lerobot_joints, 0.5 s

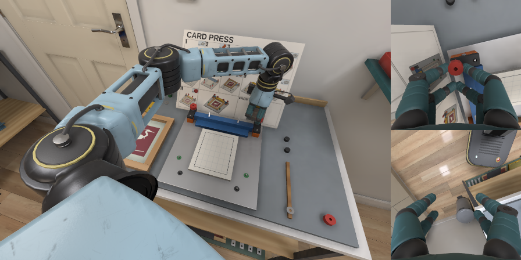R joints 143 91 -133 133 97 -98 -54, 336 -325 153, 0 0 -100, -13 99 1, 70, tips 19 -43 131, 19 43 131, -19 43 131, -19 -43 131. L joints 85 39 -87 74 -94 89 -128, 567 235 77, 0 0 -100, -96 -28 0, 18, tips 19 17 130, 19 -18 131, -19 -4 126, -19 6 127. Torso joints 639. Base. Head 47 50. Camera 106 55 534, 44 47 -77, 73 -68 0
{"right_j1.pos": 143.1, "right_j2.pos": 90.9, "right_j3.pos": -132.8, "right_j4.pos": 133.4, "right_j5.pos": 96.8, "right_j6.pos": -97.9, "right_j7.pos": -54.1, "right_grip.pos": 63, "right_thumb_x.pos": 18.6, "right_thumb_y.pos": -43.0, "right_thumb_z.pos": 131.3, "right_index_x.pos": 18.6, "right_index_y.pos": 43.3, "right_index_z.pos": 131.0, "right_middle_x.pos": -18.6, "right_middle_y.pos": 43.3, "right_middle_z.pos": 131.0, "right_ring_x.pos": -18.6, "right_ring_y.pos": -43.3, "right_ring_z.pos": 131.0, "left_j1.pos": 84.6, "left_j2.pos": 38.9, "left_j3.pos": -86.6, "left_j4.pos": 74.1, "left_j5.pos": -94.2, "left_j6.pos": 88.8, "left_j7.pos": -128.5, "left_grip.pos": 16, "left_thumb_x.pos": 18.7, "left_thumb_y.pos": 16.7, "left_thumb_z.pos": 130.5, "left_index_x.pos": 18.6, "left_index_y.pos": -17.7, "left_index_z.pos": 130.9, "left_middle_x.pos": -18.6, "left_middle_y.pos": -4.5, "left_middle_z.pos": 126.3, "left_ring_x.pos": -18.6, "left_ring_y.pos": 5.8, "left_ring_z.pos": 126.6, "t1.pos": 638.6, "forward.pos": 0.0, "left.pos": 0.0, "turn_left.pos": 0.0, "pan.pos": 46.9, "tilt.pos": 49.9}

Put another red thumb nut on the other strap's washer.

{"right_j1.pos": 143.1, "right_j2.pos": 90.8, "right_j3.pos": -132.9, "right_j4.pos": 133.3, "right_j5.pos": 96.8, "right_j6.pos": -97.8, "right_j7.pos": -54.1, "right_grip.pos": 63, "right_thumb_x.pos": 18.6, "right_thumb_y.pos": -43.2, "right_thumb_z.pos": 131.3, "right_index_x.pos": 18.6, "right_index_y.pos": 42.9, "right_index_z.pos": 130.7, "right_middle_x.pos": -18.6, "right_middle_y.pos": 42.9, "right_middle_z.pos": 130.7, "right_ring_x.pos": -18.6, "right_ring_y.pos": -42.8, "right_ring_z.pos": 130.7, "left_j1.pos": 85.0, "left_j2.pos": 36.6, "left_j3.pos": -86.9, "left_j4.pos": 69.6, "left_j5.pos": -93.9, "left_j6.pos": 88.6, "left_j7.pos": -164.9, "left_grip.pos": 3, "left_thumb_x.pos": 18.5, "left_thumb_y.pos": -6.0, "left_thumb_z.pos": 119.7, "left_index_x.pos": 16.6, "left_index_y.pos": 18.1, "left_index_z.pos": 110.8, "left_middle_x.pos": -18.6, "left_middle_y.pos": 14.6, "left_middle_z.pos": 113.8, "left_ring_x.pos": -18.6, "left_ring_y.pos": -13.4, "left_ring_z.pos": 114.1, "t1.pos": 638.6, "forward.pos": 0.0, "left.pos": 0.0, "turn_left.pos": 0.0, "pan.pos": 46.8, "tilt.pos": 49.9}
